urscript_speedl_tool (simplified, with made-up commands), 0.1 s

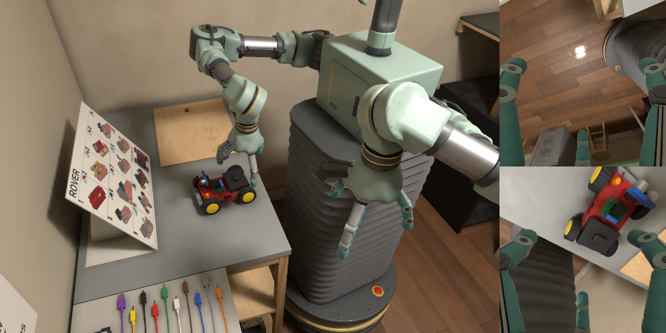R -31 668 755, -7 99 15, -36 -17 92, 123, tips 0 -70 147, 60 34 147, -60 35 147. L 194 512 416, 0 100 0, -41 0 91, 142, tips 0 82 147, 71 -41 147, -71 -41 147. Base. Camera 825, -2 67 74, 100 2 0

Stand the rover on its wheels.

right: speedl(in_tool([0.012, 0.105, -0.080, 0.00, 0.00, 0.00]), a=5)
right: rq_move(30)
right: set_thumb([0.000, 0.000, 0.000])
right: set_index([0.000, 0.000, 0.000])
right: set_middle([0.000, 0.000, 0.000])
left: speedl(in_tool([-0.001, 0.004, -0.002, 0.00, 0.00, 0.00]), a=5)
left: rq_move(0)
left: set_thumb([0.000, 0.000, 0.000])
left: set_index([0.000, 0.000, 0.000])
left: set_middle([0.000, 0.000, 0.000])
set_base([0.000, 0.000, 0.00])
